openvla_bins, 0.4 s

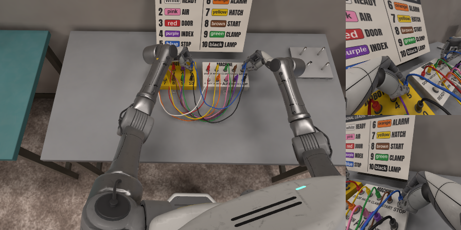R 344 -229 1155, -59 32 74, 1 -92 40, 1, tips 17 38 135, 19 62 136, 7 49 68, -11 47 60. L 85 -236 1158, 55 51 66, -34 86 -38, 1, tips 16 -38 135, 17 -61 136, 7 -49 67, -11 -47 60. Base. Camera 1040, 0 -40 -92

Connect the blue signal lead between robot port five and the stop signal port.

128 130 131 128 128 128 0 129 128 127 128 127 127 128 128 128 128 128 128 127 130 132 128 128 128 0 128 128 127 128 128 127 128 128 128 128 128 128 128 128 128
